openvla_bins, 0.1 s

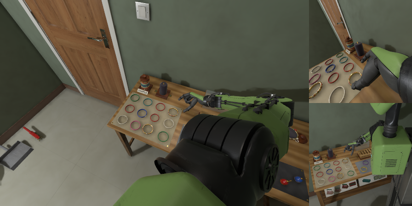R 174 10 833, -72 53 44, -23 -78 58, 52, tips 15 1 125, 15 92 126, 6 44 75, -10 40 66. Base. Head -46 54. Camera 764, 0 -59 -80

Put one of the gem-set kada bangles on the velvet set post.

128 132 134 128 128 128 138 128 128 128 128 128 128 128 128 128 128 128 128 128 128 128 128 128
